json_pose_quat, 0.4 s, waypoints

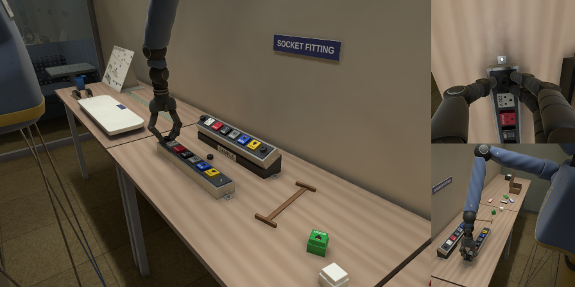R 613 145 854, 0 0 -100, 99 -17 0, 26, tips 0 -25 177, 15 24 178, -15 24 178. Base. Camera 92 -992 1396, 51 75 -43, 82 -58 -4
{"arm": {"position": [0.613, 0.145, 0.854], "rotation": [0.001, -0.765, -0.644, -0.001], "gripper": 0.026, "thumb": [0.000, -0.025, 0.177], "index": [0.015, 0.024, 0.178], "middle": [-0.015, 0.024, 0.178]}, "base": [0.000, 0.000, 0.000]}

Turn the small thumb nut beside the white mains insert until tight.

{"arm": {"position": [0.612, 0.146, 0.855], "gripper": 0.024, "thumb": [0.000, -0.022, 0.177], "index": [0.015, 0.021, 0.178], "middle": [-0.015, 0.021, 0.178]}}
